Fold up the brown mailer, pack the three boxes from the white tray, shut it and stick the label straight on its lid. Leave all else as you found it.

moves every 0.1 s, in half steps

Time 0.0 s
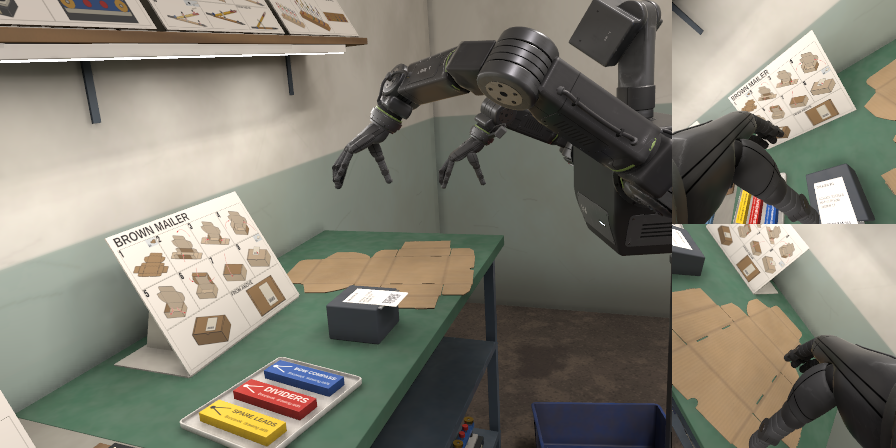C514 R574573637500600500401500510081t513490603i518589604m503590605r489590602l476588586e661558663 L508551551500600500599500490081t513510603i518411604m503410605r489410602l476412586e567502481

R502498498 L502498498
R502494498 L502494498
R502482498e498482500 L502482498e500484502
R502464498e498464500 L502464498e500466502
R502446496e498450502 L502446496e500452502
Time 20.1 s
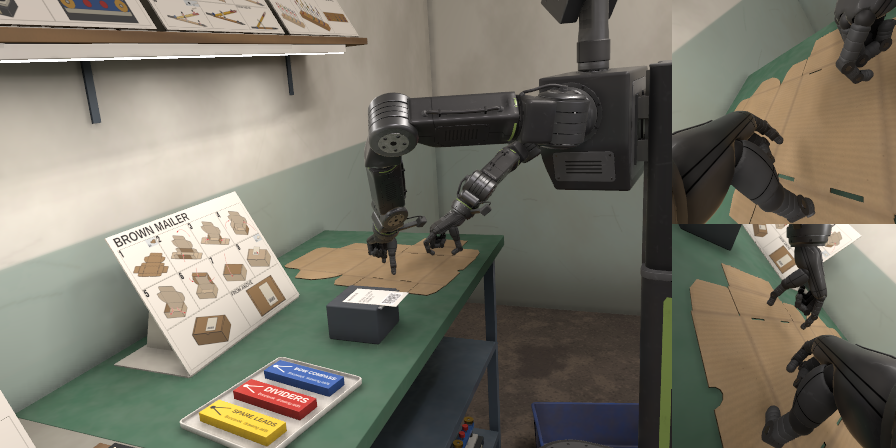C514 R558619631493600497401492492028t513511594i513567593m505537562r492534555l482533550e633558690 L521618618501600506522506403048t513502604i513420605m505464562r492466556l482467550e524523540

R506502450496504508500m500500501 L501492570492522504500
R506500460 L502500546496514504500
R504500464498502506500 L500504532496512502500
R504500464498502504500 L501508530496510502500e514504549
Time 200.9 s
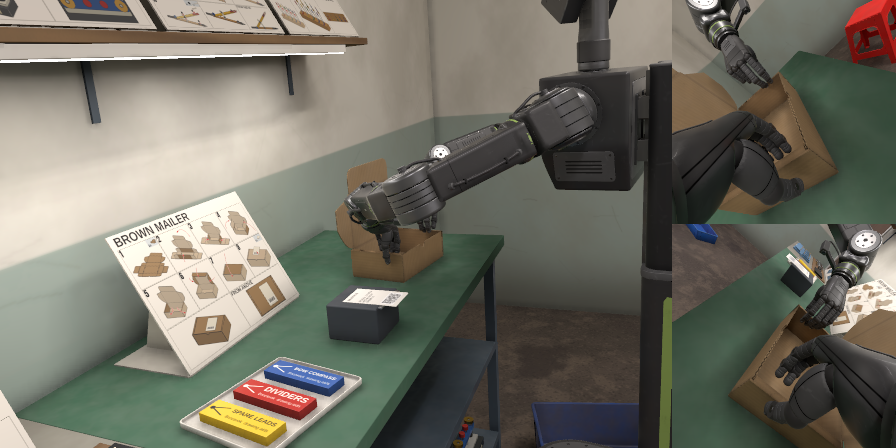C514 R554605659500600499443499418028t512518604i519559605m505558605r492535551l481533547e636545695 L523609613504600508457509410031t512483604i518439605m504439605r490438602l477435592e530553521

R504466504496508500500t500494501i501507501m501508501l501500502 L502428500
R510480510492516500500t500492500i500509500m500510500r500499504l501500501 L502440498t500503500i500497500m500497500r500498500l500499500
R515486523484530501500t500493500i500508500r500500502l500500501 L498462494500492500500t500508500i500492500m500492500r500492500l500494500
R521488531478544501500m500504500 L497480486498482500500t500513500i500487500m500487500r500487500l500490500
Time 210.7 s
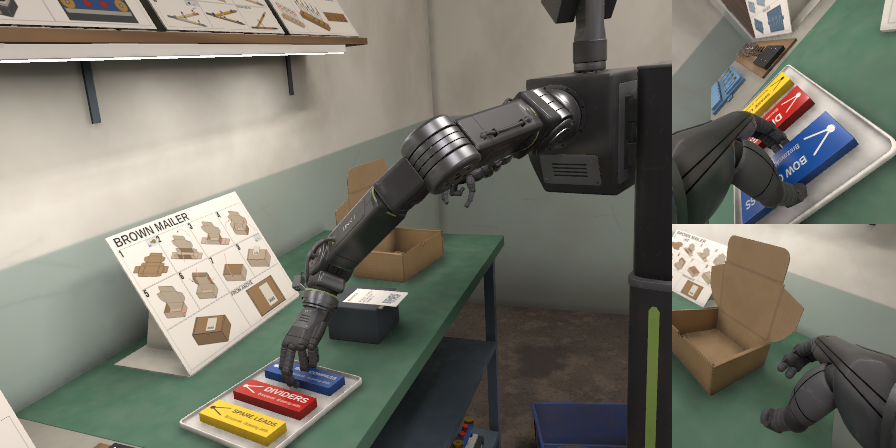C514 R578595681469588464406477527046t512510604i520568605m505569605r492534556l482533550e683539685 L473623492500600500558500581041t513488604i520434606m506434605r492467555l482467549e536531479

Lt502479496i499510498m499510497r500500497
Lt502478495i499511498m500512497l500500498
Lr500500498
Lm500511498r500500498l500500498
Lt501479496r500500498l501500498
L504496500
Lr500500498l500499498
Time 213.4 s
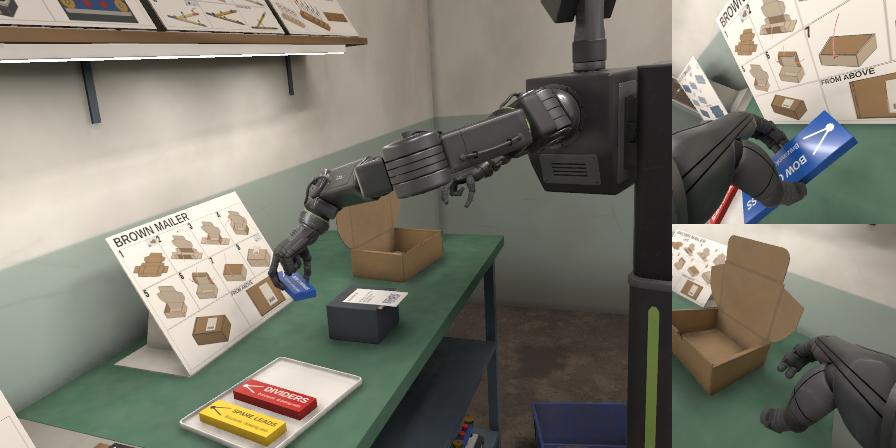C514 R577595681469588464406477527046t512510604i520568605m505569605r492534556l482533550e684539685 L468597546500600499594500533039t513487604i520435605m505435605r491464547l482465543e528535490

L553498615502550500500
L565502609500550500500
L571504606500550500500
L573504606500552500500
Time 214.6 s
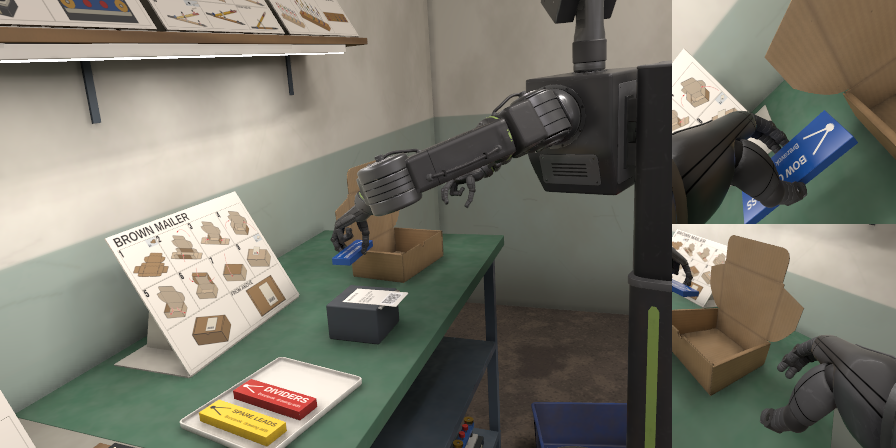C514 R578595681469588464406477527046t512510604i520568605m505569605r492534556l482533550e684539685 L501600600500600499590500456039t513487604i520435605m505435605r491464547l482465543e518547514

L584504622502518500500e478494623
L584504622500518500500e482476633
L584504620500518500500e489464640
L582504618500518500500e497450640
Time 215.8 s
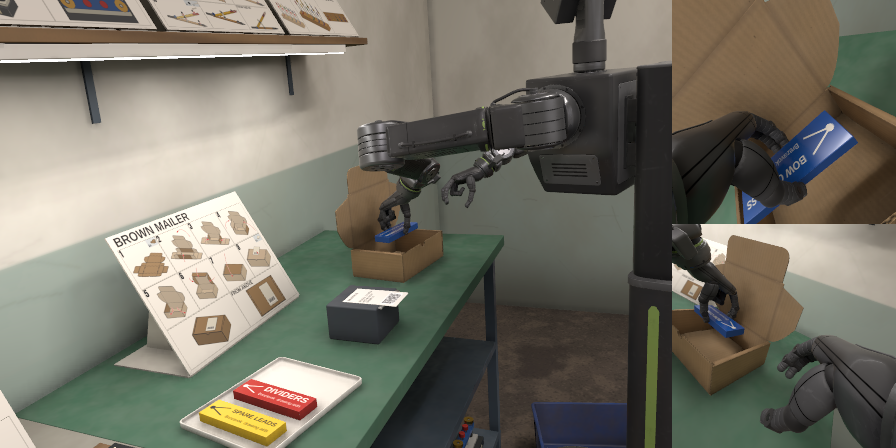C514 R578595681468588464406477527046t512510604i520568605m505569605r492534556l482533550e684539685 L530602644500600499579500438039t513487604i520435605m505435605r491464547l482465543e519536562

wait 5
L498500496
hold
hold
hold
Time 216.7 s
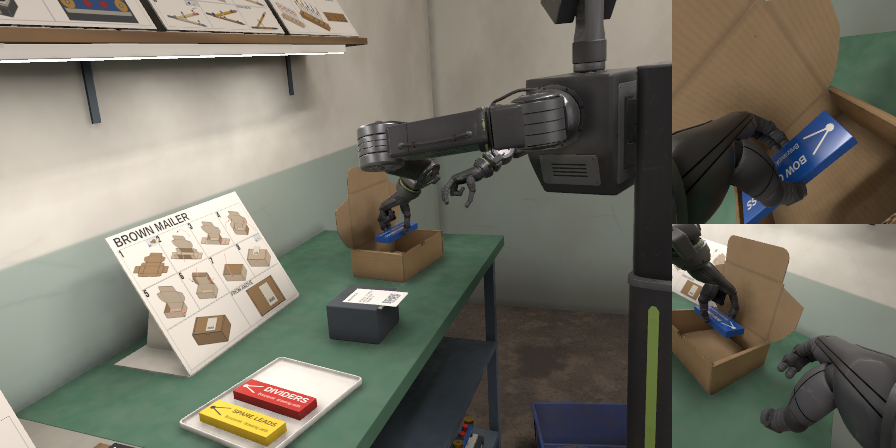C514 R578595681468588464406477527046t512510604i520568605m505569605r492534556l482533550e684539685 L530602644500600500579500438039t513487604i520435605m505435605r491464547l482465543e519536562

L500520496
L500542496
L500564496
L500576498
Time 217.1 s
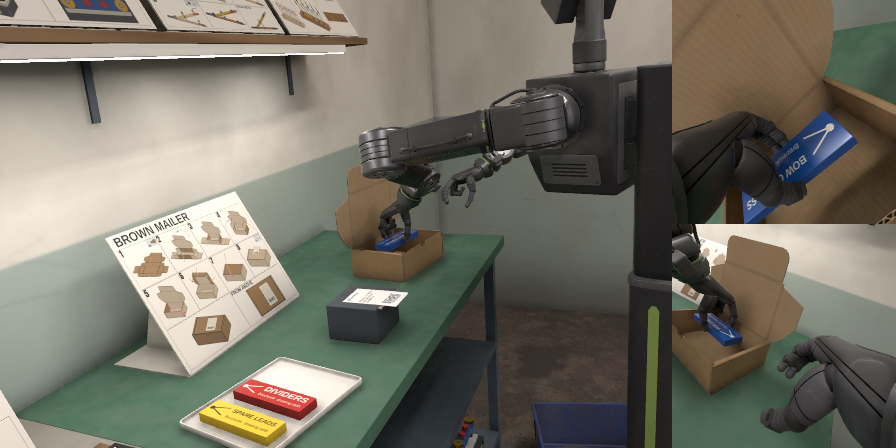C514 R578595681468588464406477527046t512510604i520568605m505569605r492534556l482533550e684539685 L530609643500600500579500438039t513487604i520435605m505435605r491464547l482465543e519539562

L500578498e513540513
L500572498
L500556496
L500540496
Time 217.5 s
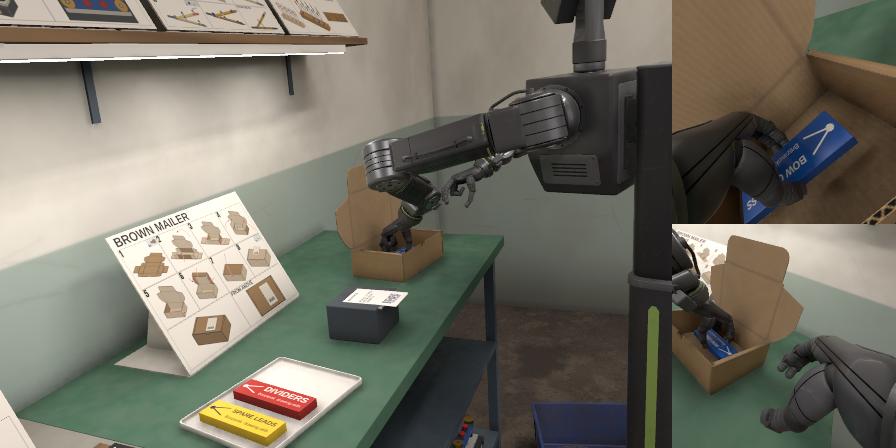C514 R578595681468588464406477527046t512510604i520568605m505569605r492534556l482533550e684539685 L530620644500600500579500438039t513487604i520435605m505435605r491464547l482465543e521545564

L500524496
L500516498t500483497i499508499m500509498
Lt500494500i500503500m500503500
Lt500501500i500499500m500499500
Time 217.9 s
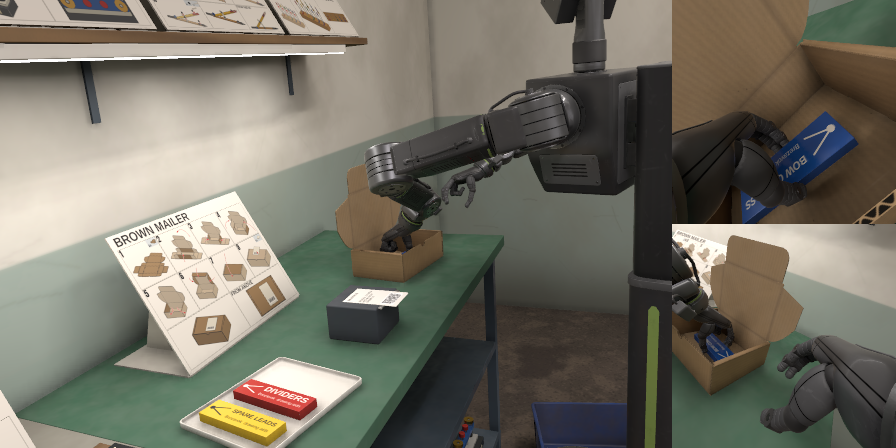C514 R578595681468588464406477527046t512510604i520568605m505569605r492534556l482533550e684539685 L530623644500600500579500438042t512489605i520434605m505434606r491464547l482465543e522548564

Lt500501500
L500500496t500501500i500498500m500498500
Lt500502500i500498500m500498500
Lt500505500i500494500m500494500r500500501l500500501
Lt500506500i500494500m500494500r500502503
Lt500504500i500496500r500501505l500501503
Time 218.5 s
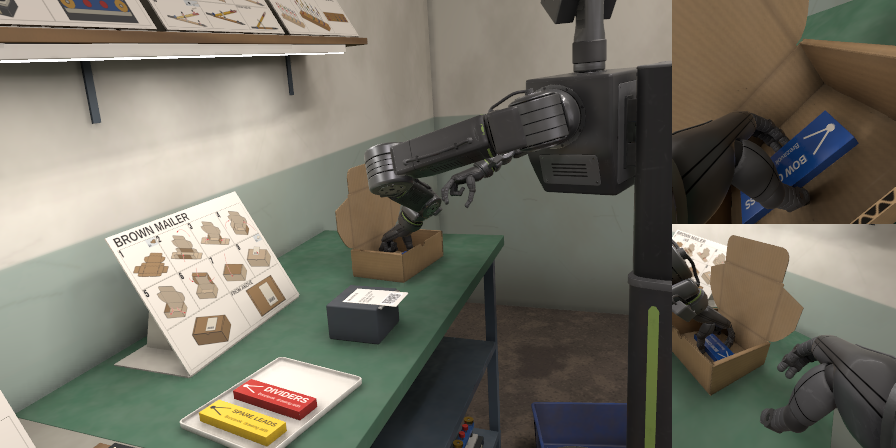C514 R578595681468588464406477527046t512510604i520568605m505569605r492534556l482533550e684539685 L530623643500600500579500438052t512493605i520429605m506429606r491465548l481465543e522548564

Lr500501503l501502505
Lr500500502
Lt500499500r500500502l500500502
Ll500500501
Ll500500501
Lr500500502l501501502
Ll501500501
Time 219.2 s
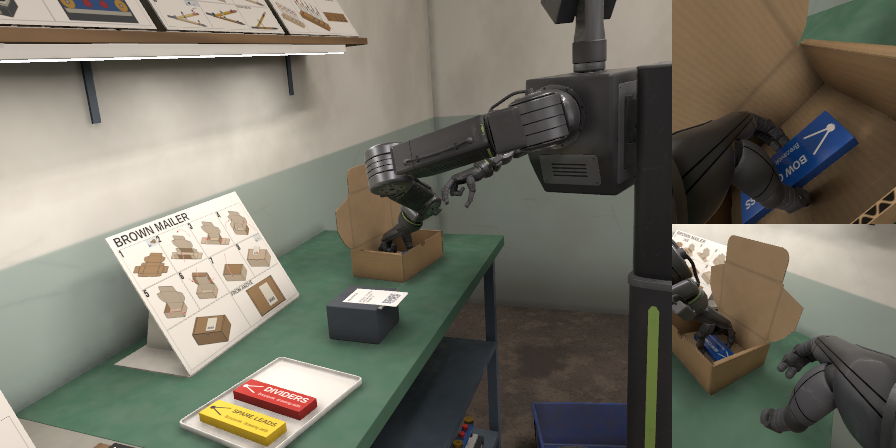C514 R578595681468588464406477527046t512510604i520568605m505569605r492534556l482533550e684539685 L530623643500600500579500438055t512494605i520427605m506427605r491466554l482467549e522548564

Ll501500501
L500492498r500500501l500500501
L500482498
L500460498
L500432498
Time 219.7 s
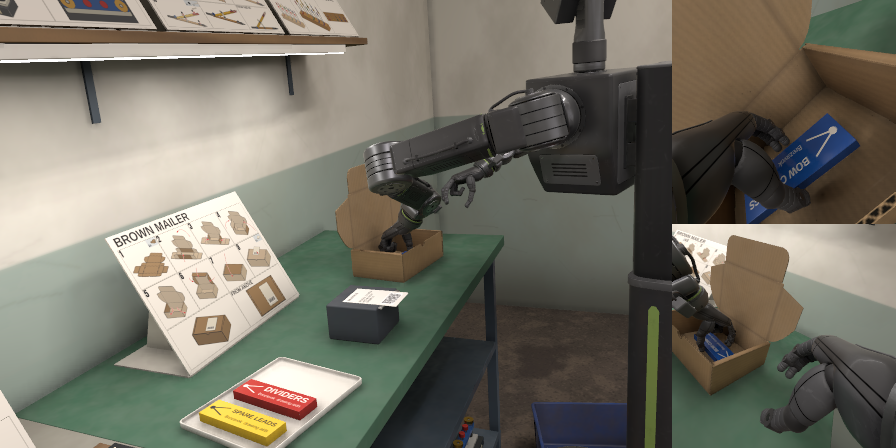C514 R578595681468588464406477527046t512510604i520568605m505569605r492534556l482533550e684539685 L530621643500600500579500438054t512494605i520427605m506427605r491466555l482467550e522547564

L500410498e486448495
L500400498e486440495
L497412488500498500500t500505500i500495500m500496500
L485442473498494500500
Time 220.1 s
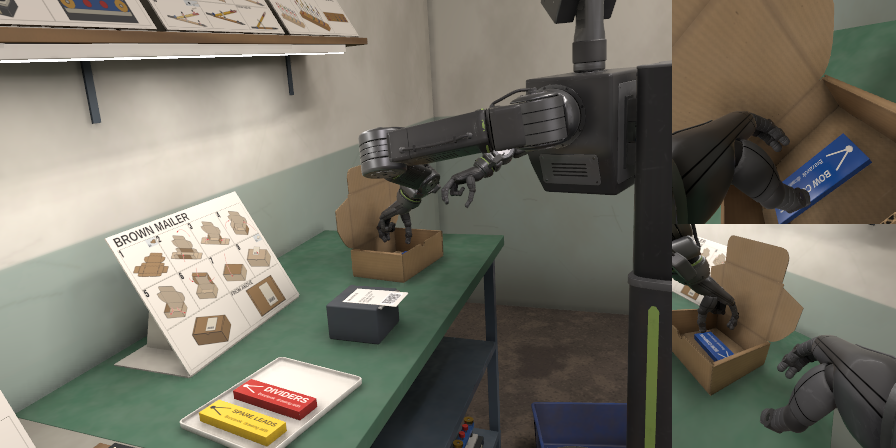C514 R578595681468588464406477527046t512510604i520568605m505569605r492534556l482533550e684539685 L529608644500600500579501438055t512494605i520427605m506427605r491466555l482467550e519538562

L469466446500488500500e482468459
L446480415500482500500e475458433
L429482388500474500500e472460407
L416482368500468498500e475470385
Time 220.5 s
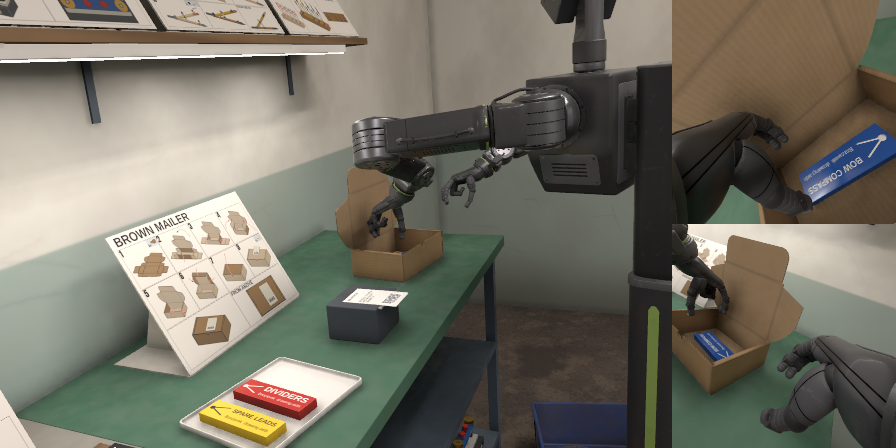C514 R578595681468588464406477527046t512510604i520568605m505569605r492534556l482533550e684539685 L522602632499600500584501445064t512499605i520423605m506423605r491466555l482467550e515532552

L409484357498464498500e482478373
L407486353498460500500
L405488353498456500500
L403490355498454500500
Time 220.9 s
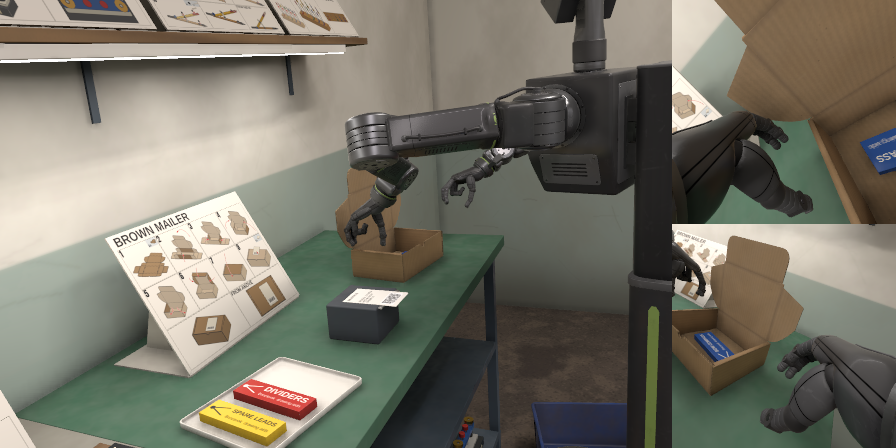C514 R578595681468588464406477527046t512510604i520568605m505569605r492534556l482533550e684539685 L507599610500600500594500465064t512499605i520423605m506423605r491466555l482467550e513529531

L403492355500452500500e516494385
L403492355500450500500e521492393
L403492353498448500500e527496399
L403492355498448500500e528498409
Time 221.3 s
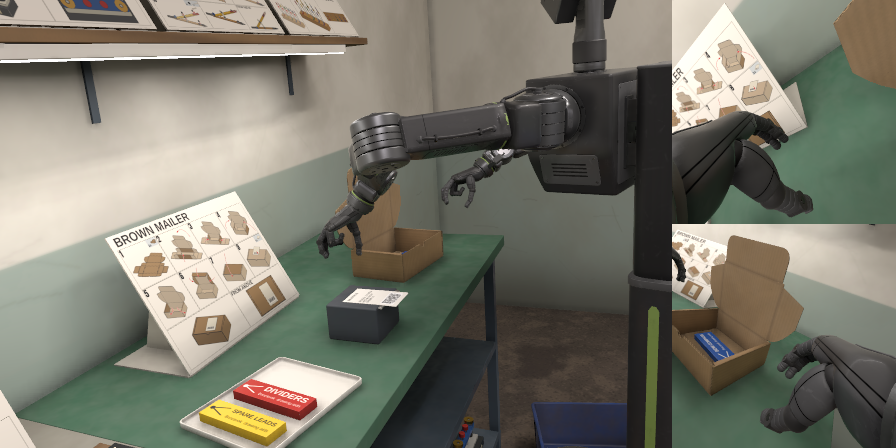C514 R578595681468588464406477527046t512510604i520568605m505569605r492534556l482533550e684539685 L491598586500600501600500491064t512499605i520423605m506423605r491466555l482467550e516528512

L403492355498450500500e530498419
L403492355498450502500e531498429
L411496352498450502500
L423500348500450502500
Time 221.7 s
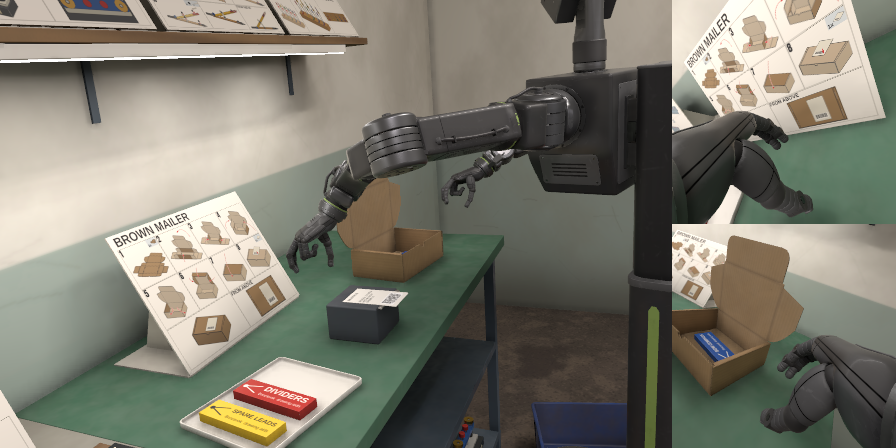C514 R578595681468588464406477527046t512510604i520568605m505569605r492534556l482533550e684539685 L477597566500600500599500516064t512499605i520423605m506423605r491466555l482467550e522528499

L441506343500452502500
L462512338500452502500
L478518333498454500500
L488522329498454500500
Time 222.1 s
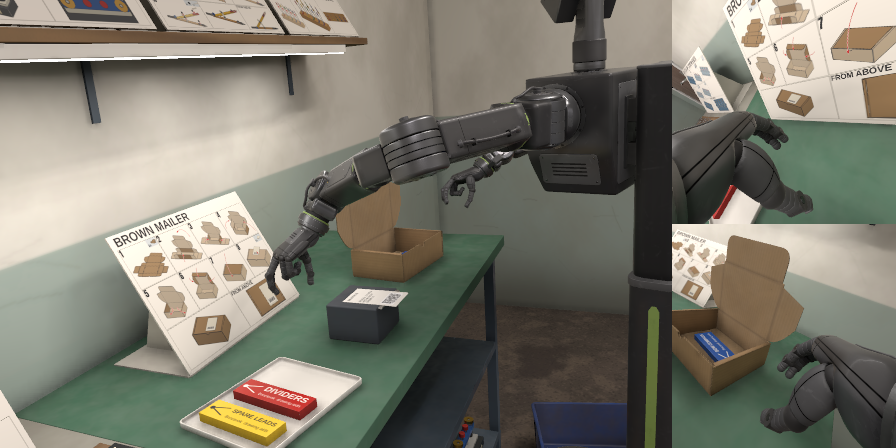C514 R578595681468588464406477527046t512510604i520568605m505569605r492534556l482533550e684539685 L467599537500600501589500545064t512499605i520423605m506423605r491466555l482467550e529530488

L492522327498454500500
L494522328498454502500
L494524330498456502500
L492526329500456502500
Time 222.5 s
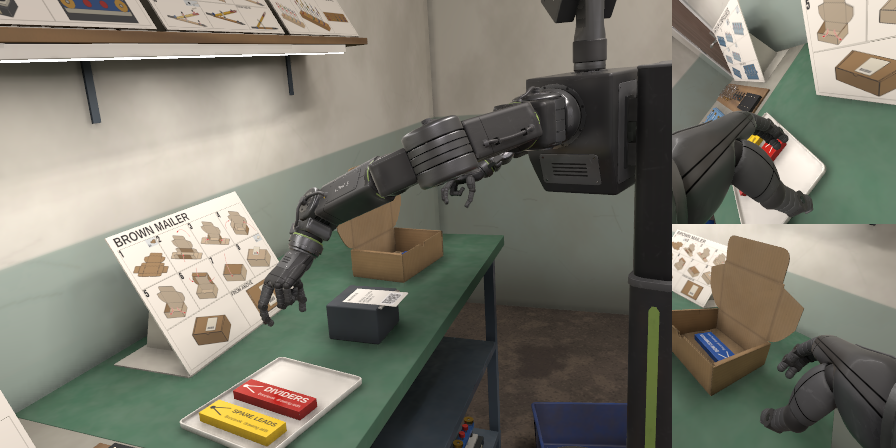C514 R578595681468588464406477527046t512510604i520568605m505569605r492534556l482533550e684539685 L466602513500600500577500564064t512499605i520423605m506423605r491466555l482467550e537530478

L490530337500460500500
L487540347500468500500
L484544373498476500500
L485542405
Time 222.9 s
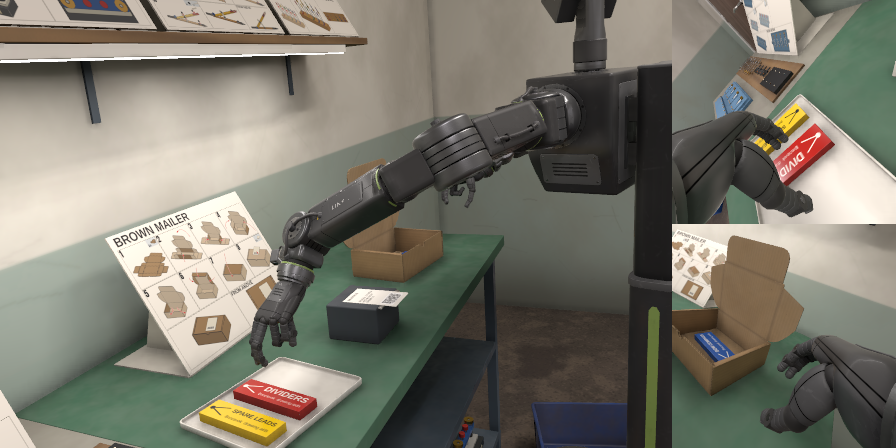C514 R578595681468588464406477527046t512510604i520568605m505569605r492534556l482533550e683539685 L464608487500600501562499579064t512499605i520423605m506423605r491466555l482467550e540530476

L487530441498494502500
L493516470
hold
hold
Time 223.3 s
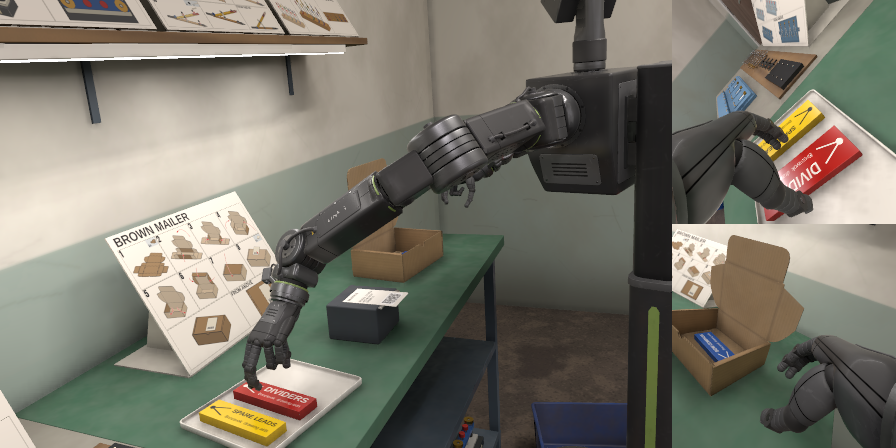C514 R577595681469588464406477527046t512510604i520568605m505569605r492534556l482533550e683539685 L461613477500600500558500581064t512499605i520423605m506423605r491466555l482467550e538530477

hold
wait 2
L502498502
L504498504
hold
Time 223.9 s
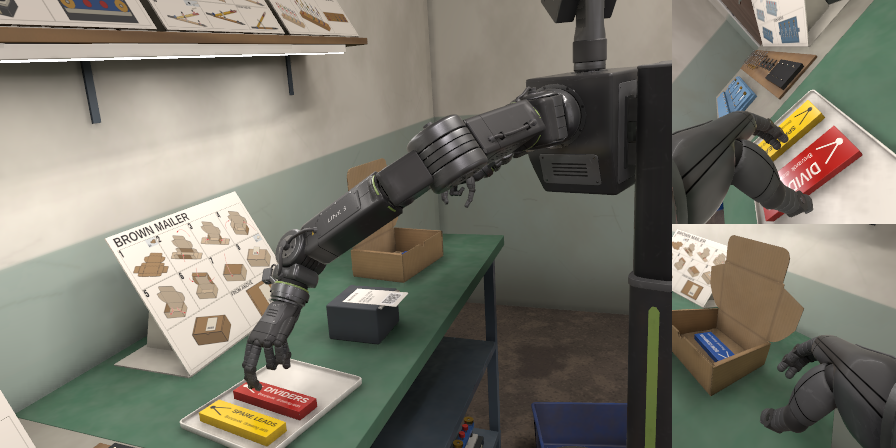C514 R577595681469588464406477527046t512510604i520568605m505569605r492534556l482533550e683539685 L461613477500600500558500581064t512499605i520423605m506423605r491466555l482467550e538530477

L504498504
hold
hold
hold
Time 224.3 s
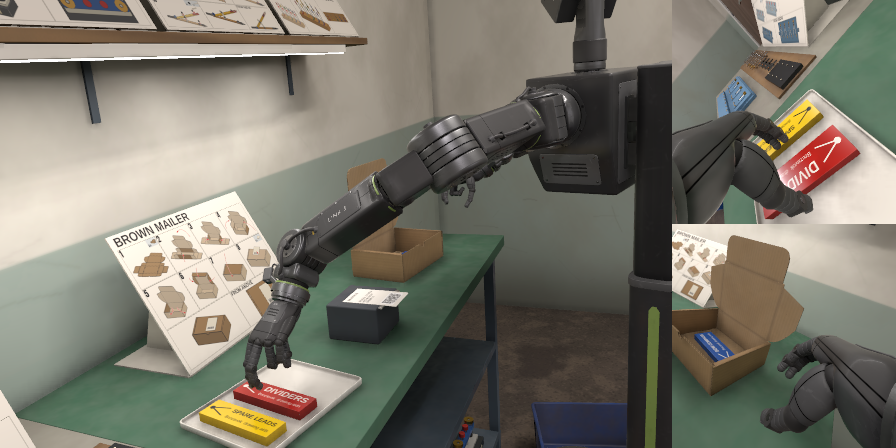C514 R577595681469588464406477527046t512510604i520568605m505569605r492534556l482533550e683539685 L462613477500600500558500581064t512499605i520423605m506423605r491466555l482467550e538530477

L502518496t500499500i500501500m500501500
L504536494t500494500i500503500m500503499r500500499l500500499
L504544494t500498500i500501500m500501500r500501500
L504542496t501500500m500499500r500500501l501500500
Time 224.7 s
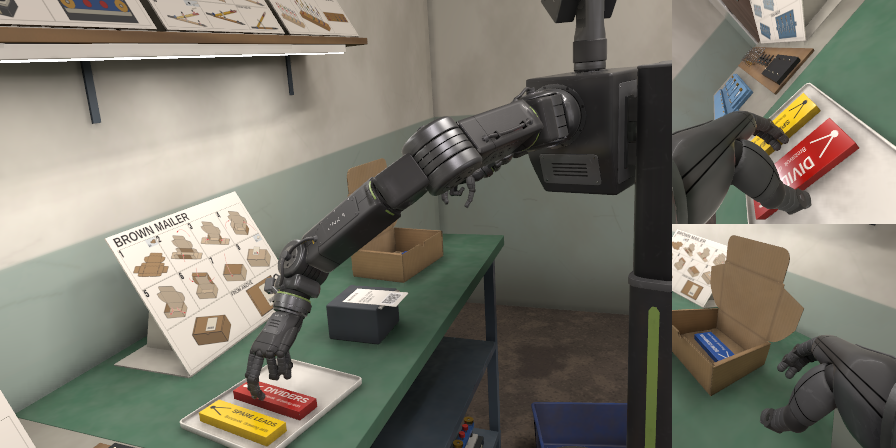C514 R578595681469588464406477527046t512510604i520568605m505569605r492534556l482533550e683539685 L462618477500600500558500581058t512496605i520424605m506425605r491466555l482467550e536531479

L502532500t500502500r500500501
L502524498m500499500
Lt500501500
hold
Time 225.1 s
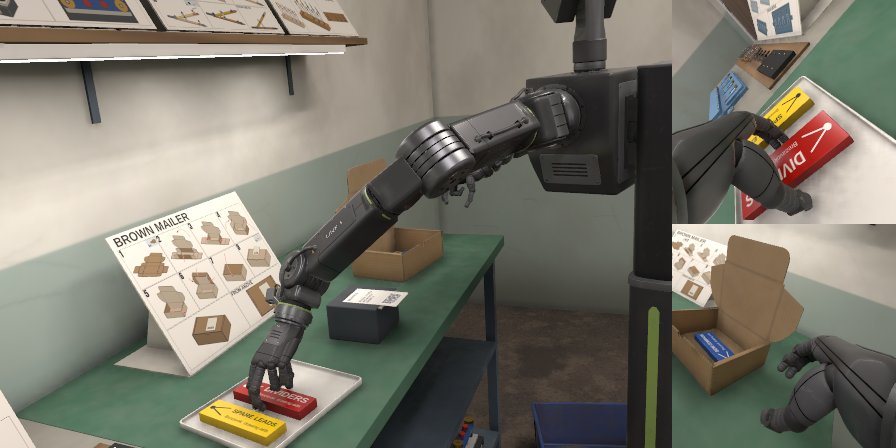C514 R577595681469588464406477527046t512510604i520568605m505569605r492534556l482533550e683539685 L462623477500600500558500581061t513497605i520424605m506423605r491466556l482467550e534532481

hold
Lt500498500i500502500m500503500
Lt500492500i500508500m500508500
Lt500489500i500512500m500512500
Lt500489500i500512500m500512500
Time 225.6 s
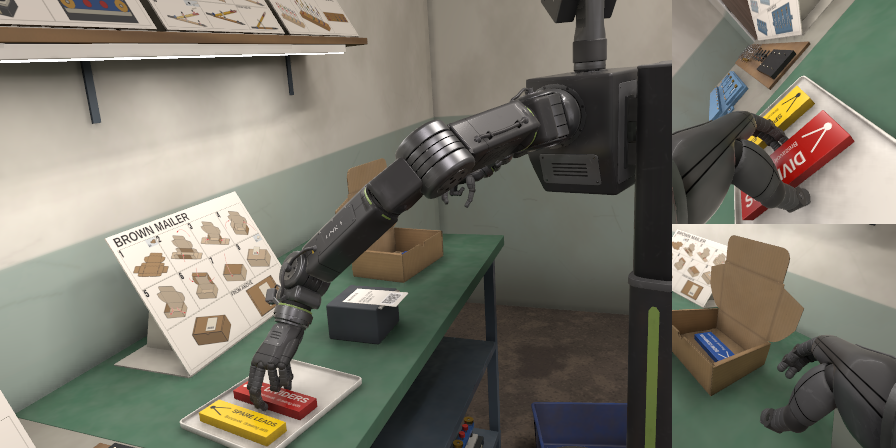C514 R578595681469588464406477527046t512510604i520568605m505569605r492534556l482533550e683539685 L462623477500600500558500581053t513494605i520428605m506428605r491466556l482467550e534532481

Lt500491500i500505500m500505500
Lt500501500i500501500m499500500
Lt501492499i500503499m500503499r500500499l500500499
Lt501484497i499508499m500508498r500500497l500500498
Lt501478496i499510498m500510497
L500498498t501480496l501500498
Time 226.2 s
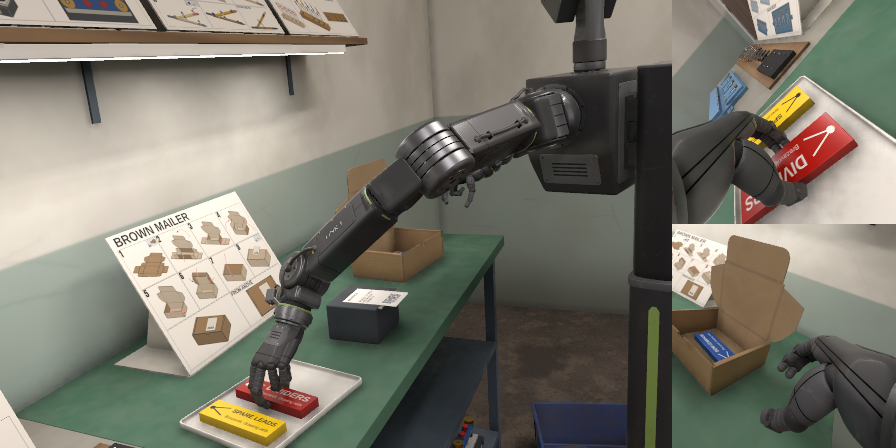C514 R577595681469588464406477527046t512510604i520568605m505569605r492534556l482533550e683539685 L462623477500600500558500581040t513487605i520435605m506435605r491466553l482467548e534532481

Lt501479496i499513498m499512497r500500498l501500498
Lr500500498
Lr500500498l500500498
Lt502478495i499511498r500500498l500500498
hold
Lr500500498l500499498
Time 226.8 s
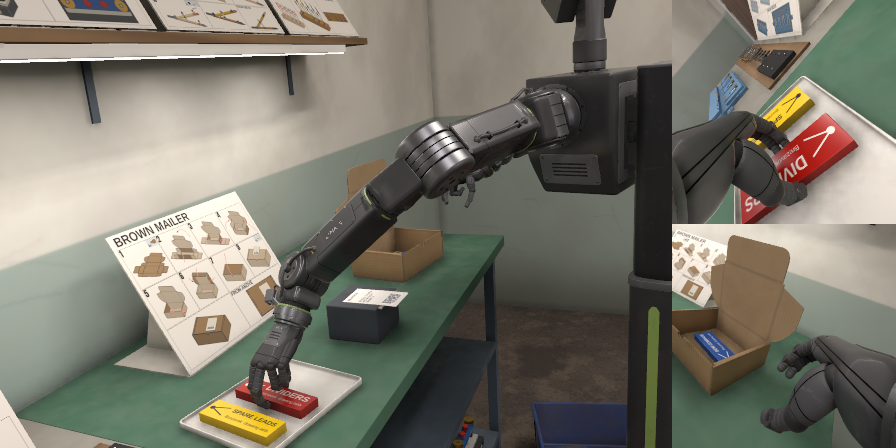C514 R577595681469588464406477527046t512510604i520568605m505569605r492534556l482533550e683539685 L461623476500600500558500581039t513488605i520436605m505436605r492466550l482467545e534533481

hold
L502494500
L502486500t501478495r500499499l500499499
L502472500
L502460500
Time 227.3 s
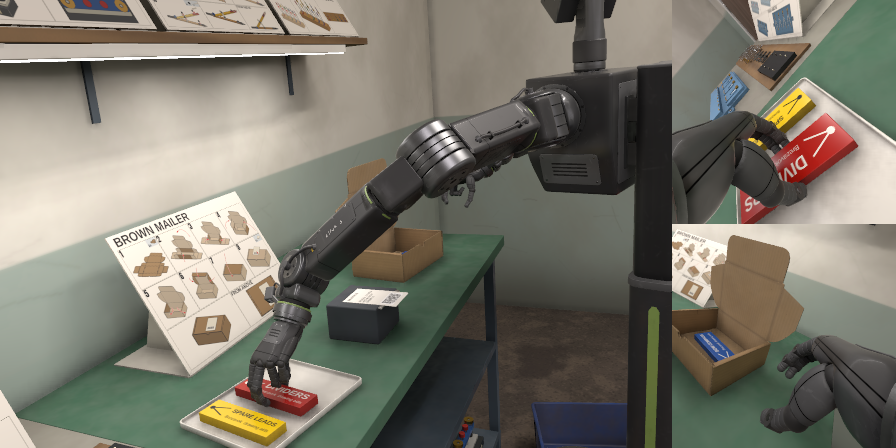C514 R577595681469588464406477527046t512510604i520568605m505569605r492534556l482533550e683539685 L461621476500600500558500581039t513488604i520436605m505436605r492466548l482466543e535532481

L504454504
L507454512r500499499l500499499
L511450531500502500500
L511440555500506500500
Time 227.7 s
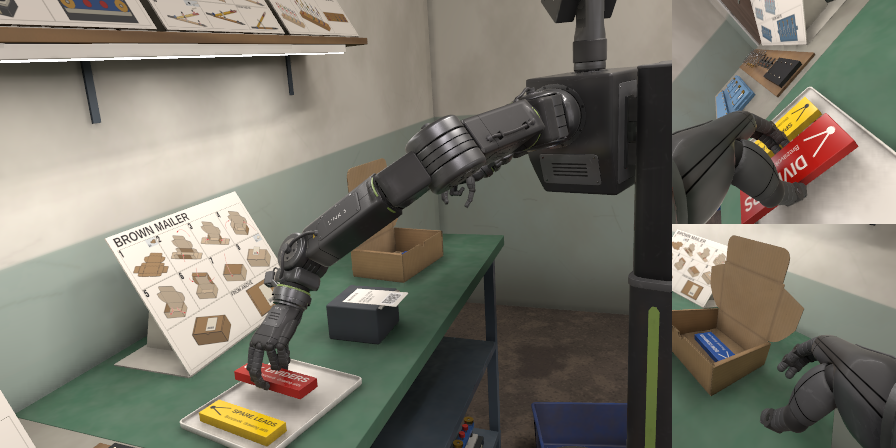C514 R578595681469588464406477527046t512510604i520568605m505569605r492534556l482533550e683539685 L462615477500600500558500581039t513488604i520436605m505436605r492465548l482465543e538530477

L510438583500514500500e515498489
L505444606500524500500e504500498
L500454624500534500500e490502510
L495462636500540500500
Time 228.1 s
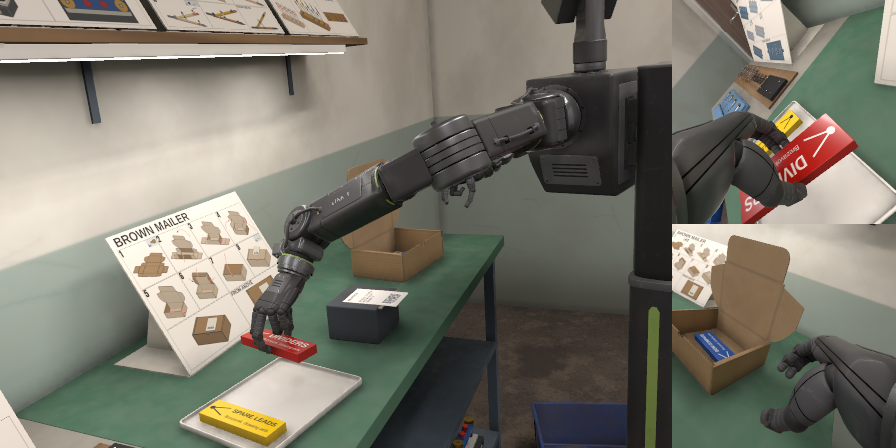C514 R578595681469588464406477527046t512510604i520568605m505569605r492534556l482533550e684539685 L463606491500600500565501576039t512488604i520436605m505436605r492465547l482465542e539530476

L495468640500544500500
L495472642502546500500
L493472644502546500500
L495474642502546500500
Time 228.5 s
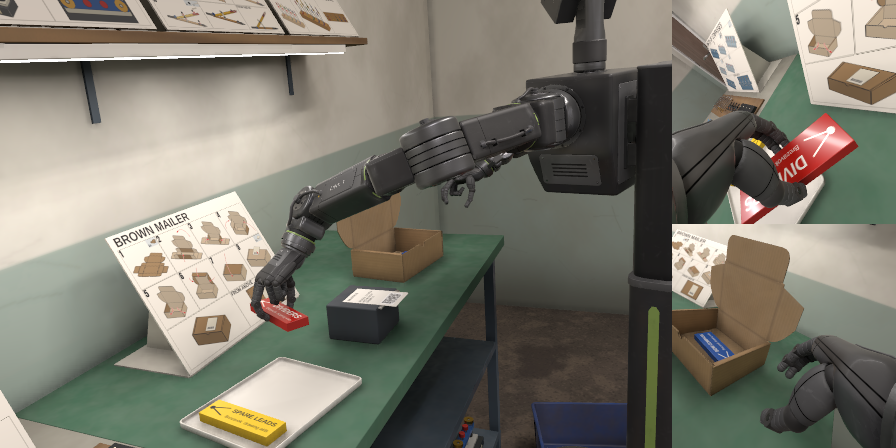C514 R577595681469588464406477527046t512510604i520568605m505569605r492534556l482533550e684539685 L461600517500600500584501555039t512488604i520436605m505436605r492465547l482465542e534530481

L501474640500546500500
L513480637500546500500
L530486634500546500500e466494540
L550494629502546500500
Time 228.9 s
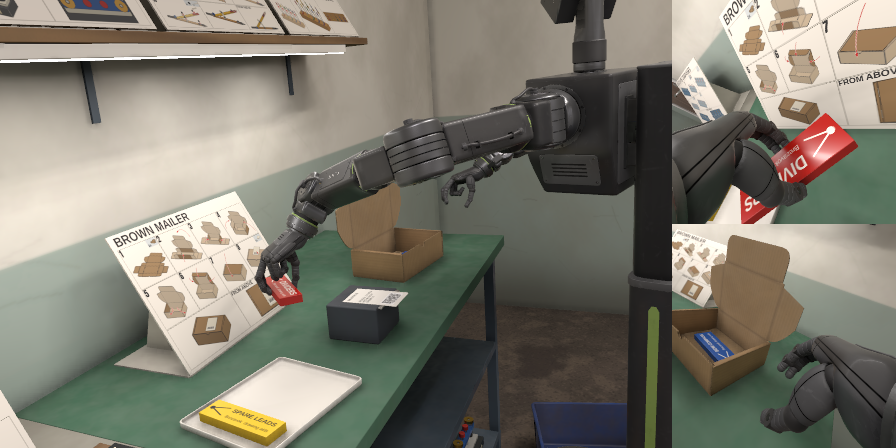C514 R577595681469588464406477527046t512510604i520568605m505569605r492534556l482533550e684539685 L463597539500600499595501532039t512488604i520436605m505436605r492465547l482465542e528530488

L566498623502548500500
L576502620500548500500
L582504620500548498500
L582506620500548498500e472500545
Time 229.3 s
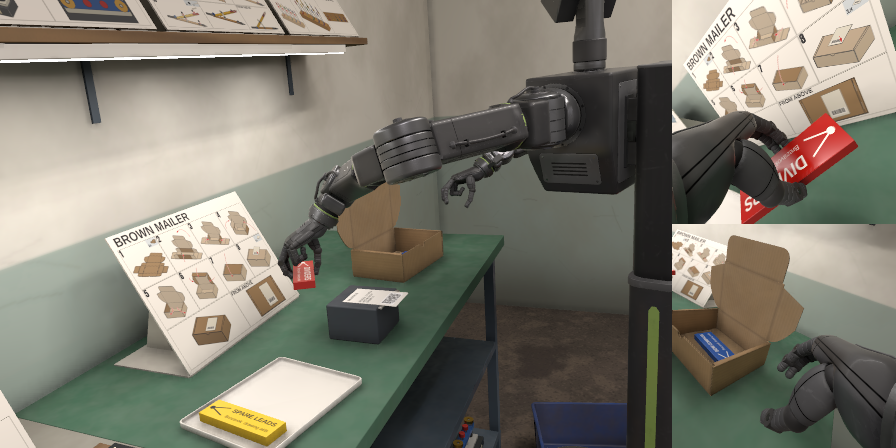C514 R578595681468588464406477527046t512510604i520568605m505569605r492534556l482533550e684538685 L472597557499600499600501509039t512488604i520436605m505436605r492465547l482465542e525530494

L582506620502548498500e472500551
L582504620502550500500e469498561
L582504618500548500500
L584504618500546500500
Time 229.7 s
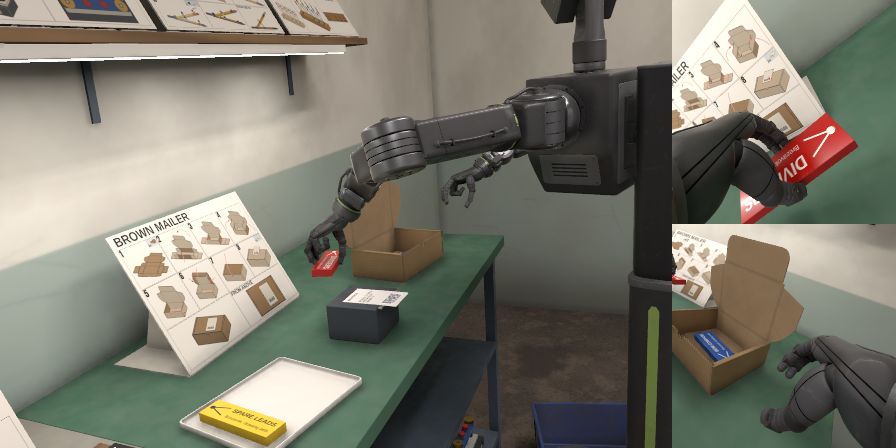C514 R578595681469588464406477527046t512510604i520568605m505569605r492534556l482533550e684539685 L485598577499600500598500481039t512488604i520436605m505436605r492465547l482465542e520530503

L582506618500542498500
L582506618502536498500
L582506618502530498500e475506603
L582506618502524500500e479504611
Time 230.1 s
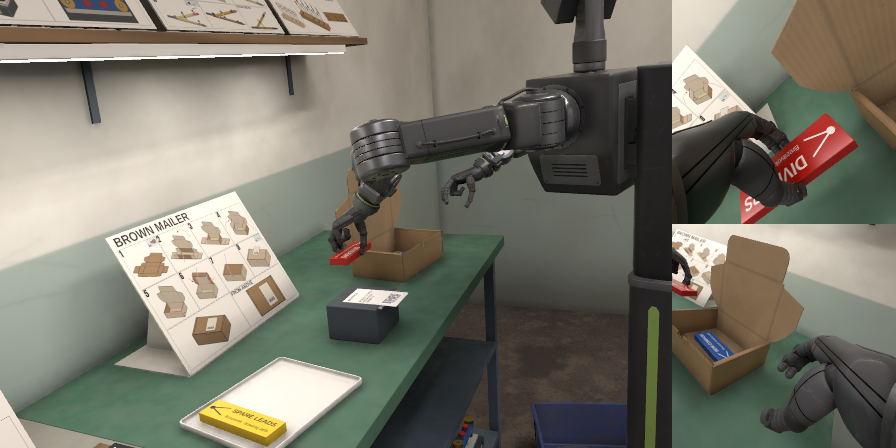C514 R578595681469588464406477527046t512510604i520568605m505569605r492534556l482533550e684539685 L500600599500600499591500458039t512488604i520436605m505436605r492465547l482465542e515531517

L582504620502520500500
L582504620500518500500
L584504620500518500500
L582504618502516500500e510512625
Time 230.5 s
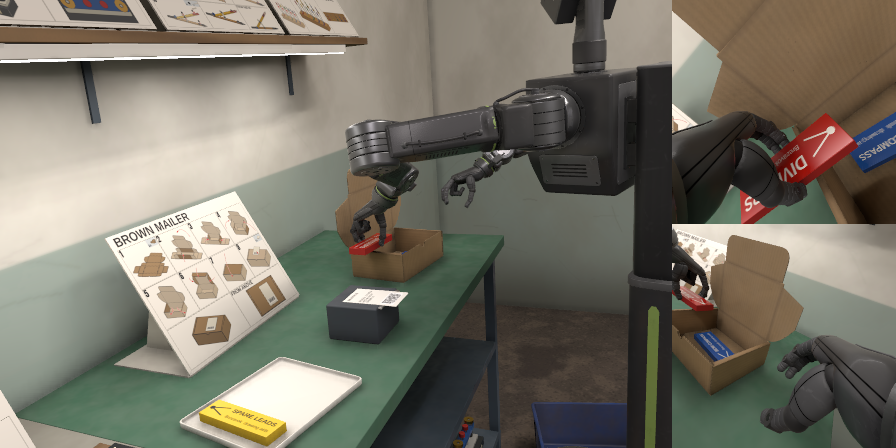C514 R578595681468588464406477527046t512510604i520568605m505569605r492534556l482533550e684539685 L513601619500600499585500448039t512488604i520436605m505436605r492465547l482465542e513533537

L581504616502516500500e518512623
L577504610502516500500e525510615
L568502595502514500500
L552502575502510500500
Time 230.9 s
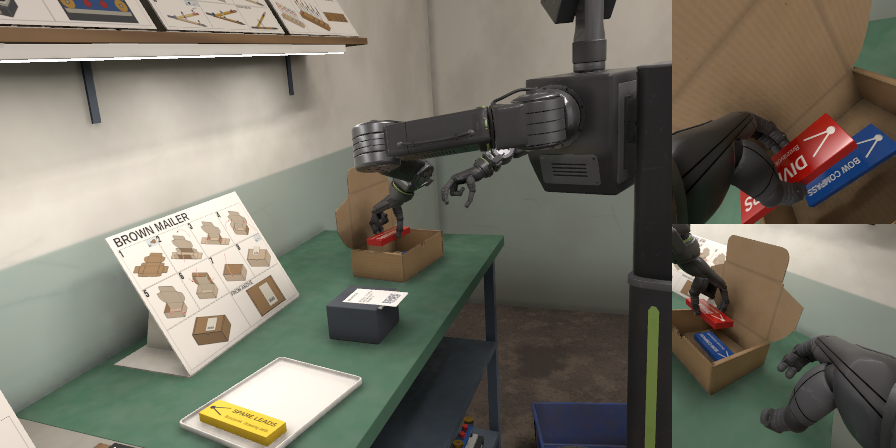C514 R578595681468588464406477527046t512510604i520568605m505569605r492534556l482533550e684539685 L525602637500600499580500441039t512488604i520436605m505436605r492465547l482465542e517535556

L536500548502508500500
L519500523
hold
L502498500
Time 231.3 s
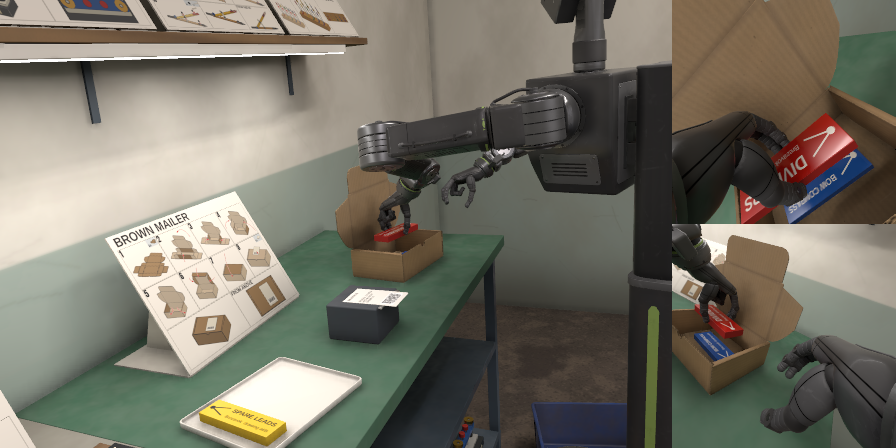C514 R578595681468588464406477527046t512510604i520568605m505569605r492534556l482533550e684539685 L530602644500600500578500438039t512488604i520436605m505436605r492465547l482465542e519536562

hold
hold
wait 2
L498498494
hold
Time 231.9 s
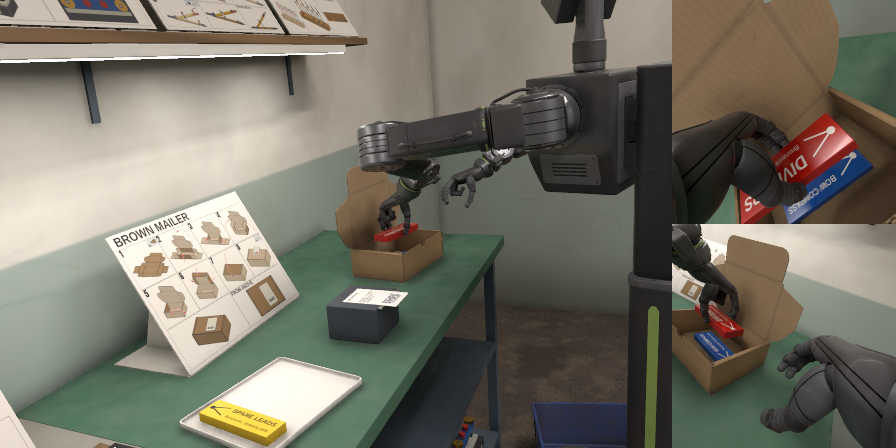C514 R578595681468588464406477527046t512510604i520568605m505569605r492534556l482533550e684539685 L530602644500600500578500438039t512488604i520436605m505436605r492465547l482465542e519536562

L498498494
hold
hold
hold
L500514498
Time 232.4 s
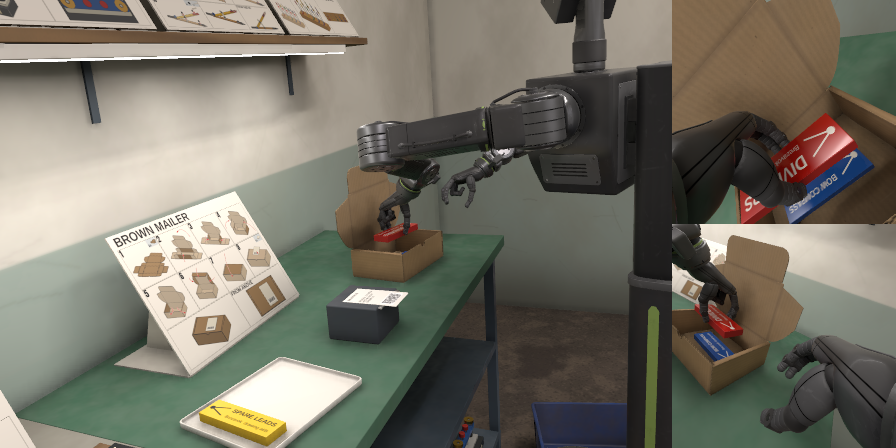C514 R578595681468588464406477527046t512510604i520568605m505569605r492534556l482533550e684539685 L530602644500600500578500438039t512488604i520436605m505436605r492465547l482465542e519536562

L500532498
L500552496
L500562496e510532510
L500562496e510530510
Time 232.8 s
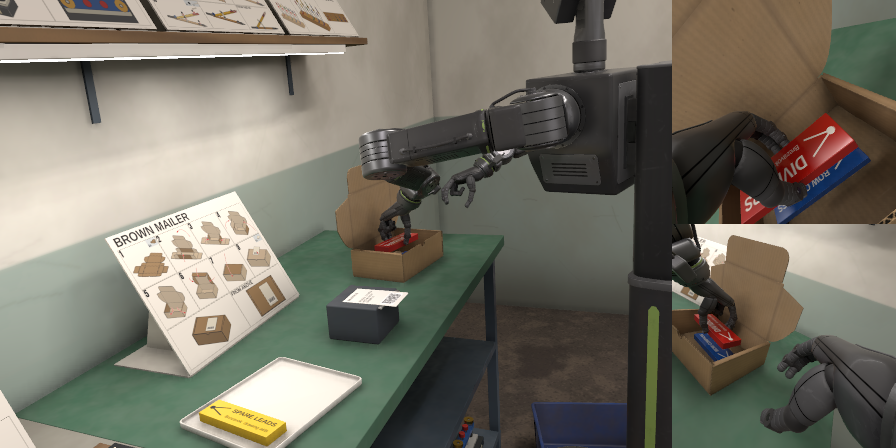C514 R578595681468588464406477527046t512510604i520568605m505569605r492534556l482533550e684539685 L530610644500600500578500438039t512488604i520436605m505436605r492465547l482465542e520540562

L500554498
L500544496
L502534498500500500500
L502524496
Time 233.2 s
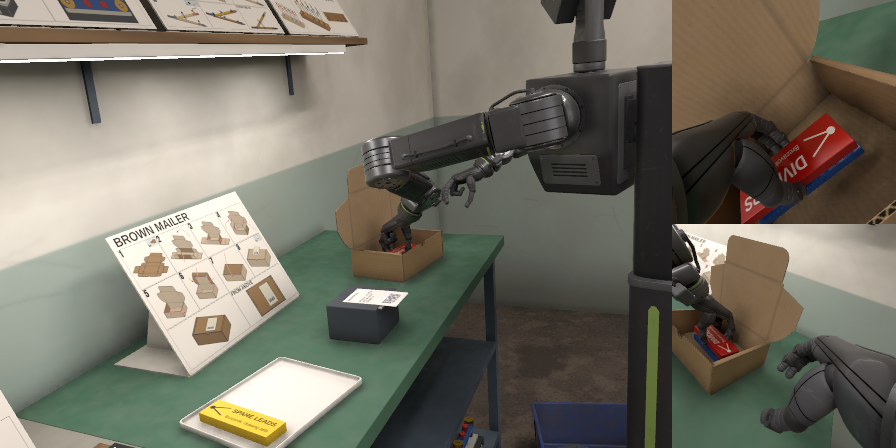C514 R578595681468588464406477527046t512510604i520568605m505569605r492534556l482533550e684539685 L530618643500600500578500438039t512488604i520436605m505436605r492465547l482465542e521544563

L500514498t500483497i499509498m501508498r500499500
L500508498t500494500i500503500m500503500r500499500
Lt500501500i500499500m500499500r500501500
L500500496i500498500m499499500r500501500
Lt501501500i500498500m500498500
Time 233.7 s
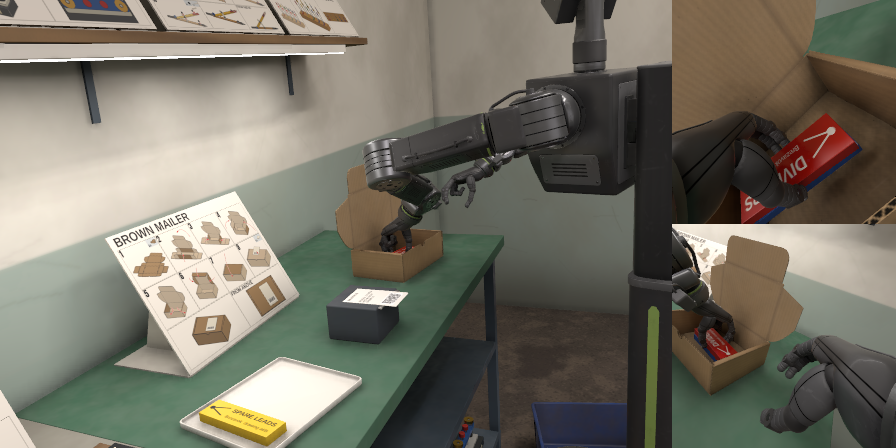C514 R578595681468588464406477527046t512510604i520568605m505569605r492534556l482533550e684539685 L530619643500600500578500438043t512490604i520434605m505434605r492465547l482465542e521545564

Lt500502500i500498500m500498500
Lt500505500i500495500m500494500r500500501l500501501
Lt500505500i500494500m500494500r500502502l501502502
Lr500501505l500501503
Lt500501500r500501504l501502504
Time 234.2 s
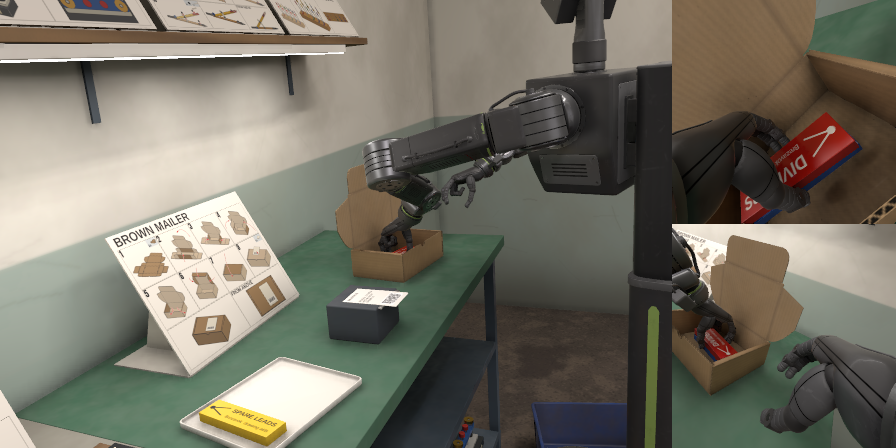C514 R578595681468588464406477527046t512510604i520568605m505569605r492534556l482533550e684539685 L530619643500600500578500438053t512494605i520429605m505428605r492466549l482466544e521545564

Ll500501505
Lr500500502
hold
Lr500500502l500500501
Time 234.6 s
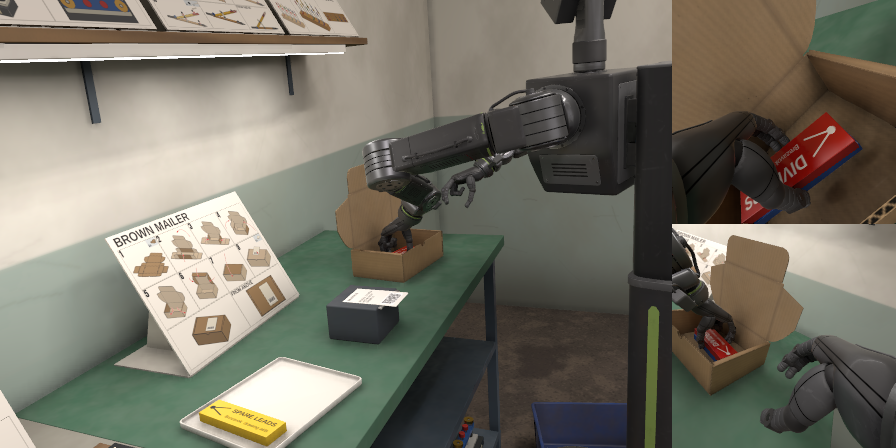C514 R578595681468588464406477527046t512510604i520568605m505569605r492534556l482533550e684539685 L530619643500600500578500438055t512495605i520428605m505427605r492466554l482467549e521545564

hold
Lr500500502
Ll501500501
L500492498
L500482498
L500464498
L500444498
